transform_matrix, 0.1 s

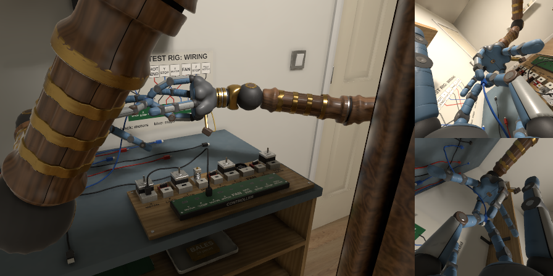R 625 133 238, 33 94 -1, 0 1 100, 5, tips 0 -11 178, 123 0 175, 0 13 179, -116 0 177. L 628 159 237, -2 -99 12, -100 2 0, 19, tips 0 19 179, 146 0 158, 0 -19 179, -146 0 158. Base. Camera -176 386 451, 82 -44 -37, -47 -88 1
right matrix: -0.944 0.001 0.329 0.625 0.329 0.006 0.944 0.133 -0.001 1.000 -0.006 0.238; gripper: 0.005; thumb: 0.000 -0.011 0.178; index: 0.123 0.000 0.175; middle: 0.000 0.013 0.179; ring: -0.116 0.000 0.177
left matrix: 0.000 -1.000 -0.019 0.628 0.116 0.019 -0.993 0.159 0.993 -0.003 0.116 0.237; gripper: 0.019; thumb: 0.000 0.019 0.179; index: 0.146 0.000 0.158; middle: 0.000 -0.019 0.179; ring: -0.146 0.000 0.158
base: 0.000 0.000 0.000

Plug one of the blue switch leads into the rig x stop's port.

right matrix: -0.944 0.001 0.329 0.625 0.329 0.005 0.944 0.133 0.000 1.000 -0.005 0.237; gripper: 0.000; thumb: 0.000 0.011 0.163; index: 0.129 0.000 0.171; middle: 0.000 -0.022 0.152
left matrix: 0.004 -1.000 -0.019 0.628 0.114 0.019 -0.993 0.159 0.993 0.002 0.114 0.237; gripper: 0.013; thumb: 0.000 0.015 0.179; index: 0.145 0.000 0.158; middle: 0.000 -0.014 0.179; ring: -0.145 0.000 0.158
